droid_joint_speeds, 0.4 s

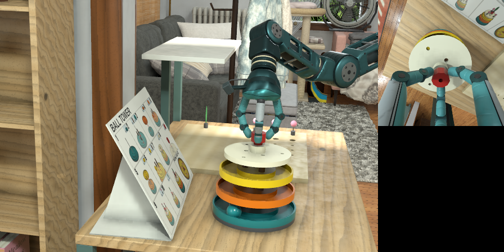R joints -40 63 56 30 -92 136, 509 435 212, 1 -1 -100, 5 -100 1, 35, tips 0 -26 151, 22 13 152, -23 13 152. Torso joints 615. Base. Camera 430 1729 585, 18 -95 -27, -98 -20 3

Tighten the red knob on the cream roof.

[0.05, 0.42, -0.96, 0.33, -0.21, -1.19, 0.90, 0.000, 0.023, -0.008, -0.032, -0.021, -0.015, 0.032, -0.020, -0.015, 0.000, 0.000, 0.000, 0.000]
